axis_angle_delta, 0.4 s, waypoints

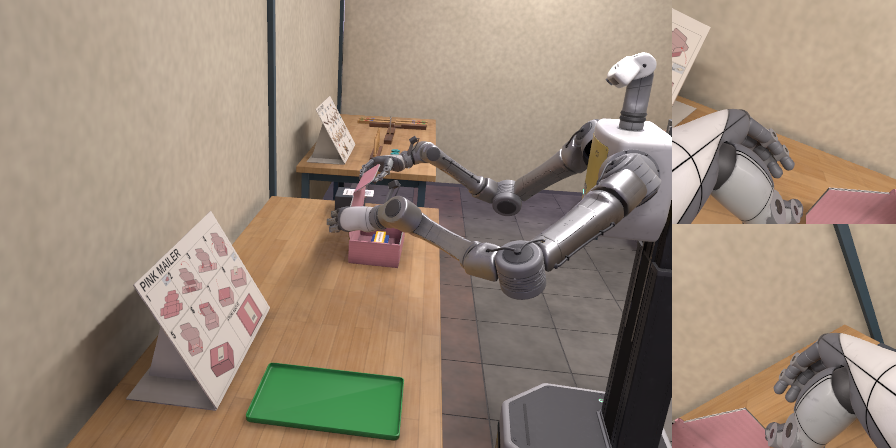R 806 -261 180, 36 82 -45, 91 -40 -1, 32, tips 15 27 134, 25 75 136, 6 75 135, -11 76 131. L 798 176 180, 33 -81 -49, -93 -36 -2, 33, tips 15 -26 134, 25 -75 135, 6 -75 135, -12 -76 131. Base. Camera 486 1757 784, 20 -91 -36, -97 -22 3

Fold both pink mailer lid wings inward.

right position: 0.0 0.0 0.0; gripper: 3.3; thumb: 0.0 0.0 0.0; index: 0.0 0.0 -0.1; middle: 0.0 0.0 -0.1; ring: 0.0 0.0 0.1
left position: 0.7 -1.7 0.0; rotation: -0.79 0.09 0.60 4.4; gripper: 3.3; thumb: 0.0 0.0 0.0; index: 0.0 0.0 0.0
base: 0.0 0.0 0.0
